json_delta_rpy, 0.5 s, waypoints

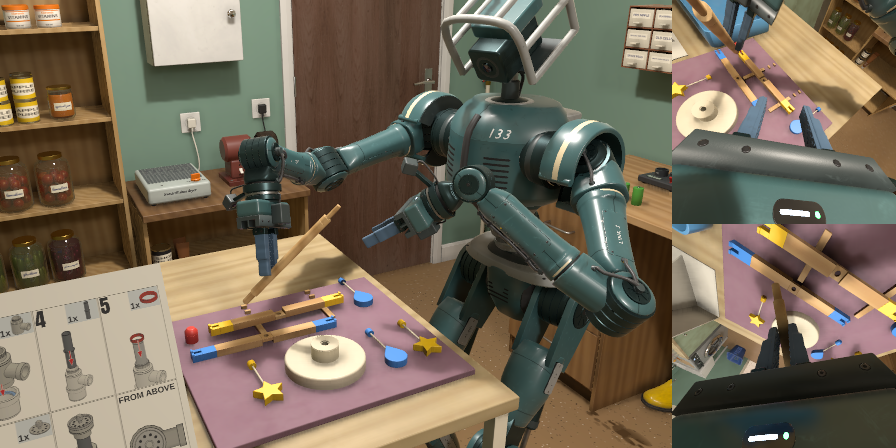R 634 -1 151, 19 40 -90, -82 -45 -37, 14. L 442 61 190, 49 -67 -56, -82 -57 -4, 47. Base. Camera 1115 916 639, -53 -77 -36, -82 57 -1

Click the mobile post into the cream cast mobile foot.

{"right": {"position": {"x": -13.7, "y": 76.2, "z": 20.1}, "rotation": {"roll": 18.4, "pitch": 20.0, "yaw": -16.0}, "grip": 0.00}, "left": {"position": {"x": -0.1, "y": -0.1, "z": 0.1}}, "base": {"forward": -0.1, "left": 0.2, "turn_left": 0.0}}
